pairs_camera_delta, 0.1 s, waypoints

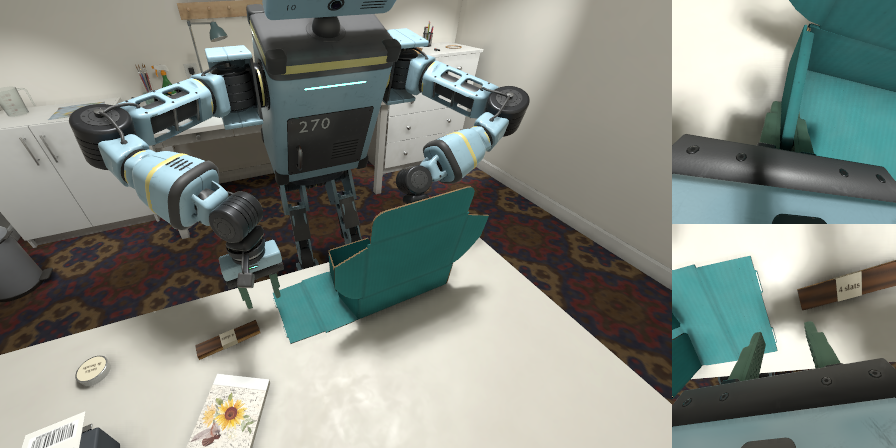R -158 156 666, 8 81 58, -91 30 -29, 50. L 240 92 794, 24 96 15, -91 27 -31, 9. Base. Camera 1391, -2 -79 -62

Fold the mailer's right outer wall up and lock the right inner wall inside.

R: position x=-22 y=+29 z=+26 rotation rx=+2.2 ry=-2.6 rz=+3.0 | L: position x=+1 y=+8 z=+12 rotation rx=-1.1 ry=+0.4 rz=-0.7 grip=-2 | base forward=+0 left=+0 turn_left=+0.0
